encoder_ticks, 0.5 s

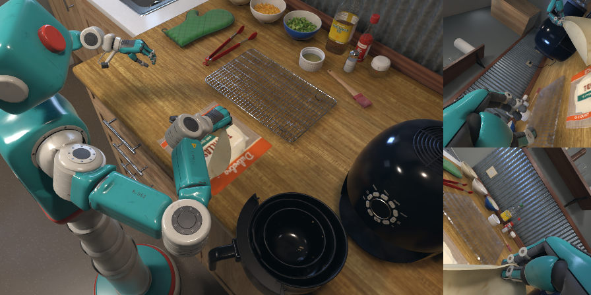R joints 68 74 -68 135 29 -60 68, 368 -172 214, 43 4 -90, 90 9 43, 0, tips 10 25 84, 17 31 82, 5 32 85, -6 28 38, -14 28 34. L joints 38 71 -41 112 104 -23 -31, 378 150 196, 40 -41 -82, -58 58 -57, 17, tips 10 -17 82, 16 -44 82, 4 -44 83, -7 -27 43, -14 -26 39. Torso joints 480. Camera -5 -561 855, 41 43 -81, 73 -68 1
2823,2890,1272,3580,2377,1362,2818,0,10,25,84,17,31,82,5,32,85,-6,28,38,-14,28,34,2485,2853,1578,3317,3233,1781,1691,17,10,-17,82,16,-44,82,4,-44,83,-7,-27,43,-14,-26,39,480

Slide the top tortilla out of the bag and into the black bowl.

2642,2858,1436,3569,2354,1350,2773,0,11,40,79,14,25,79,3,23,80,-6,28,38,-14,27,35,2376,2789,1703,3298,3176,1726,1688,17,10,-17,82,16,-44,82,5,-45,82,-7,-27,43,-14,-26,38,526
